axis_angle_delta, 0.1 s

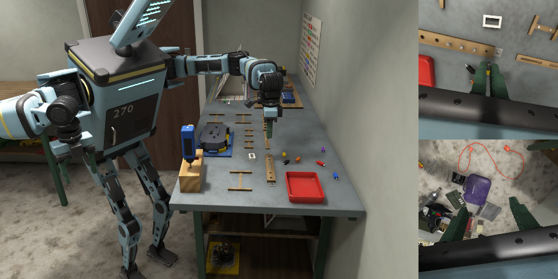R 352 -376 144, 1 0 -100, 17 99 0, 70. L 616 267 111, 1 0 -100, -58 81 -1, 8. Base. Camera 1212 -695 650, -62 65 -44, 74 68 -4

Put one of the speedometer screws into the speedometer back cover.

right position: 0.0 0.1 0.0
left position: -3.6 0.8 1.6; rotation: -0.16 0.99 -0.01 0.2; gripper: 0.0
base: 0.0 0.0 0.0
